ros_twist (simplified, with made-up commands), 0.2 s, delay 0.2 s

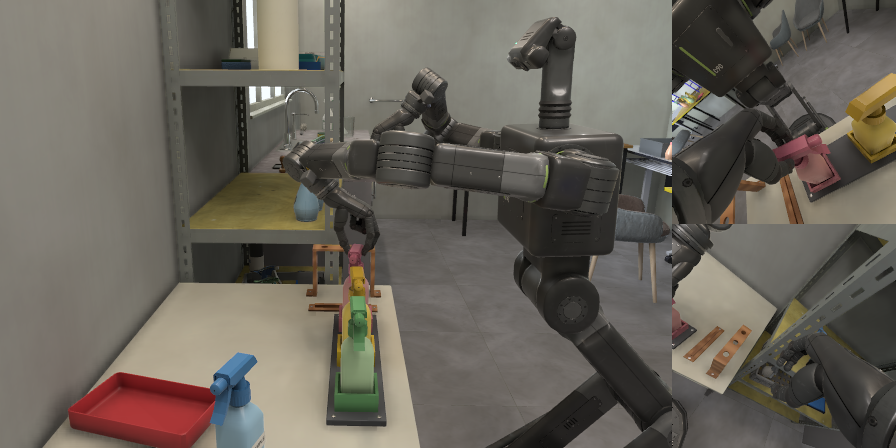R 342 -257 340, 0 0 -100, 100 0 0, 27, tips 15 26 125, 24 68 125, 7 68 125, -10 40 66, -22 39 59. L 425 54 194, -6 7 -100, 100 -4 -7, 20, tips 12 -29 124, 25 -62 125, 7 -64 125, -10 -43 56, -22 -42 51. Base. Camera 443 1217 564, 2 -96 -26, -100 -3 0

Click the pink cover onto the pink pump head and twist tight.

right_twist: {linear: {x: 0.000, y: 0.000, z: 0.000}, angular: {x: 0.00, y: 0.00, z: 0.00}}
right_gripper: {position: 0.027}
right_thumb: {thumb_x: 0.000, thumb_y: 0.000, thumb_z: 0.000}
right_index: {index_x: 0.000, index_y: 0.000, index_z: 0.000}
right_middle: {middle_x: 0.000, middle_y: 0.000, middle_z: 0.000}
right_ring: {ring_x: 0.000, ring_y: 0.000, ring_z: 0.000}
right_little: {little_x: 0.000, little_y: 0.000, little_z: 0.000}
left_twist: {linear: {x: 0.002, y: -0.005, z: -0.003}, angular: {x: 0.00, y: 0.00, z: 0.33}}
left_gripper: {position: 0.005}
left_thumb: {thumb_x: 0.003, thumb_y: 0.003, thumb_z: 0.005}
left_index: {index_x: 0.000, index_y: 0.000, index_z: 0.000}
left_middle: {middle_x: 0.000, middle_y: 0.000, middle_z: 0.000}
left_ring: {ring_x: 0.000, ring_y: 0.000, ring_z: 0.000}
left_little: {little_x: 0.000, little_y: 0.000, little_z: 0.000}
cmd_vel: {linear: {x: 0.000, y: 0.000}, angular: {z: 0.00}}
